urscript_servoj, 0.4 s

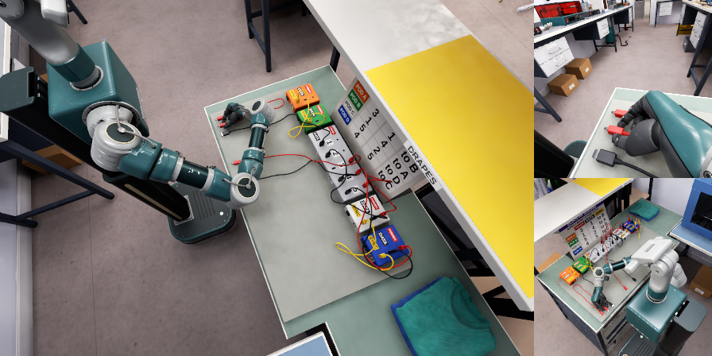R joints 50 29 -75 93 108 -72 -25, 332 60 846, -67 1 -75, 1 100 0, 2, tips 16 34 125, 16 60 127, 6 43 74, -10 40 66, -21 39 59. Torso joints 705. Base. Camera 324 -592 1723, 9 37 -92, 93 -35 -5
servoj([0.8761, 0.5096, -1.3006, 1.6289, 1.8915, -1.2588, -0.4400])
rq_move(250)
set_thumb([0.016, 0.034, 0.125])
set_index([0.016, 0.060, 0.127])
set_middle([0.006, 0.043, 0.074])
set_ring([-0.010, 0.040, 0.066])
set_little([-0.021, 0.039, 0.059])
set_torso([0.705])
set_base([0.000, 0.000, 0.0000])

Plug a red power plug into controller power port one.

servoj([0.8726, 0.5103, -1.3048, 1.6283, 1.8868, -1.2579, -0.4412])
rq_move(255)
set_thumb([0.016, 0.052, 0.118])
set_index([0.019, 0.041, 0.119])
set_middle([0.006, 0.043, 0.071])
set_ring([-0.010, 0.040, 0.063])
set_little([-0.021, 0.039, 0.057])
set_base([0.000, 0.000, -0.0001])
